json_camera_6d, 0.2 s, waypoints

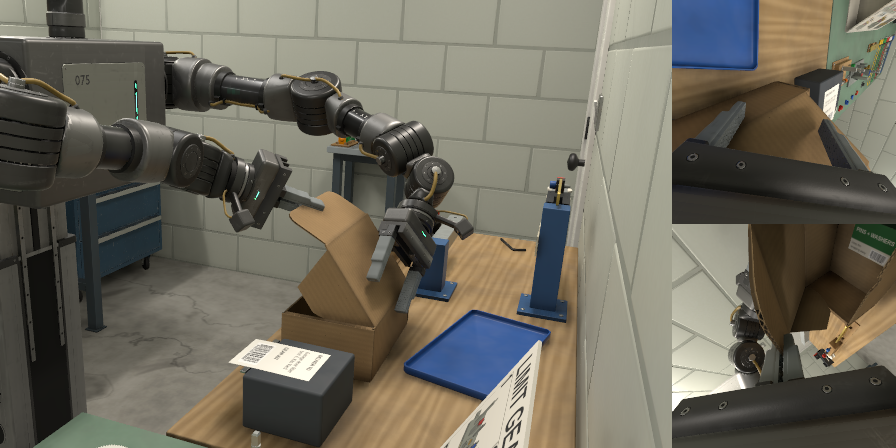R -34 -27 1021, 84 28 46, -47 79 39, 2. L 84 104 997, -36 83 -43, -47 -56 -68, 94. Base. Camera 482, 4 -96 -27
{"right": {"position": [-0.034, -0.027, 1.021], "rotation": [0.258, 0.541, -0.800, -0.470, 0.794, 0.386], "gripper": 0.002}, "left": {"position": [0.084, 0.104, 0.997], "rotation": [0.805, 0.043, -0.592, -0.473, -0.556, -0.684], "gripper": 0.094}, "base": [0.000, 0.000, 0.000]}

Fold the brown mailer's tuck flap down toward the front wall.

{"right": {"position": [-0.038, -0.017, 1.026], "rotation": [0.304, 0.448, -0.841, -0.311, 0.881, 0.357], "gripper": 0.000}, "left": {"position": [0.083, 0.104, 0.997], "rotation": [0.805, 0.049, -0.591, -0.468, -0.559, -0.684], "gripper": 0.093}, "base": [-0.001, 0.000, 0.000]}
